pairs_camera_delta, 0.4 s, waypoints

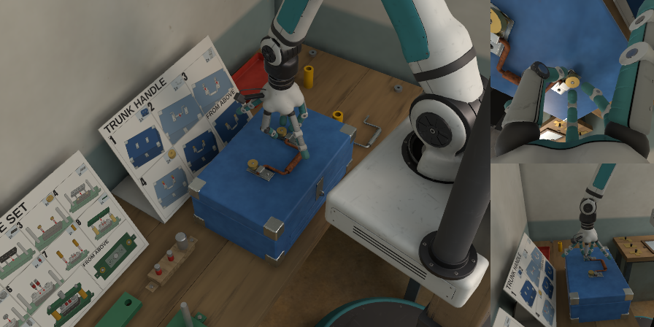R 90 -88 1445, 5 66 75, 71 -55 43, 34, tips 0 -25 147, 111 -36 131, 15 20 147, -14 20 147, -111 -36 131. Base. Camera 1213, -5 -66 -75

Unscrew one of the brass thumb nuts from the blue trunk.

grip=-12 thumb thumb_x=+0 thumb_y=+7 thumb_z=+0 index index_x=+2 index_y=-1 index_z=-2 middle middle_x=-4 middle_y=-6 middle_z=+0 ring ring_x=+4 ring_y=-6 ring_z=+0 little little_x=-2 little_y=-1 little_z=-2 | base forward=+0 left=+0 turn_left=+0.0
